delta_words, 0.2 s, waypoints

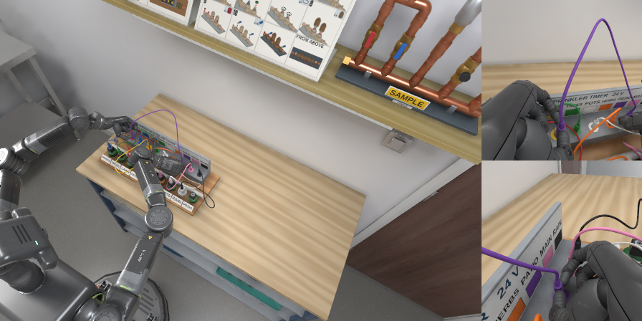R -154 1109 710, 31 78 54, 89 -3 -45, 2, tips 18 34 107, 20 56 108, 7 45 62, -10 43 56, -22 42 51. L -363 1001 767, 62 72 -31, -45 0 -89, 2, tips 17 -34 106, 18 -56 109, 7 -45 63, -10 -43 56, -22 -42 51. Base. Camera 2035, 9 83 56, 99 -10 0

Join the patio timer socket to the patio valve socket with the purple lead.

R right 2 down 8 tipaway 0 close 1t502519488i502484489m500500500r500500500l500500500 L left 1 away 1 close 2t502488494i503513491m500500500r500500500l501501500 B500500500
